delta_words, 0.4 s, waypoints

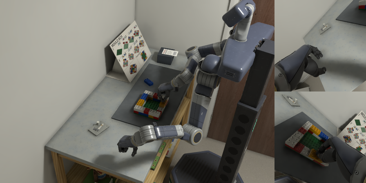R 192 1199 1450, -3 100 -1, -92 -3 39, 0, tips 13 43 123, 22 46 124, 7 48 124, -9 41 58, -21 40 52. L -11 1191 1024, 0 100 -1, 83 0 -56, 39, tips 15 -19 124, 24 -73 125, 7 -73 125, -10 -40 66, -21 -39 59. Base. Camera 1269, 2 62 79, 100 -3 0

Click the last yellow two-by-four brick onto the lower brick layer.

R left 4 up 10 away 10 tipaway 1 ccw 3 tipright 2t502505496i501508501m500504499r499500503l500500501 L left 2 tipaway 0 open 1t500500500i500500500m500500500r500500500l500500500 B500500500
